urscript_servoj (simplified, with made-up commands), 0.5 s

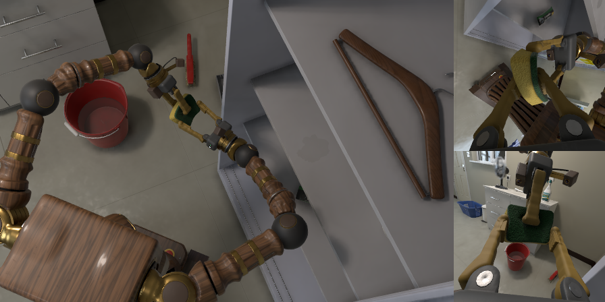R joints 93 43 62 93 45 -38 -137, 542 -57 898, 26 96 3, 96 -26 -7, 74. L joints 114 9 46 61 -2 -62 5, 551 -21 903, -18 -66 -73, -12 -72 68, 21. Torso joints 264. Camera -15 -337 2291, 33 9 -94, 37 -93 4
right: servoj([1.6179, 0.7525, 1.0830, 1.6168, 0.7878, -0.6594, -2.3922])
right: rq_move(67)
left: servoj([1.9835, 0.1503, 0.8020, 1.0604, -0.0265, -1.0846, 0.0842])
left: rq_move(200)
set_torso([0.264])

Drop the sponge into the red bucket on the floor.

right: servoj([1.6168, 0.7519, 1.0824, 1.6144, 0.7878, -0.6640, -2.3888])
right: rq_move(1)
left: rq_move(204)
